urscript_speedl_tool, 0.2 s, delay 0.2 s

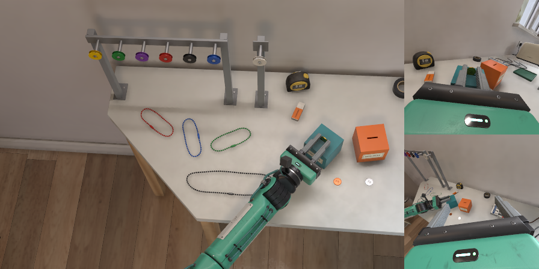R 513 1310 517, -41 40 82, 88 -6 47, 110. L 196 1576 686, 68 -1 73, 73 -1 -68, 22. Camera 1672, -8 91 41, 100 9 0

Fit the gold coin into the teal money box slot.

speedl(in_tool([0.000, 0.000, 0.000, 0.00, 0.00, 0.00]), a=5) # right
rq_move(0) # right
speedl(in_tool([-0.002, 0.001, 0.000, 0.00, 0.00, 0.00]), a=5) # left
rq_move(255) # left
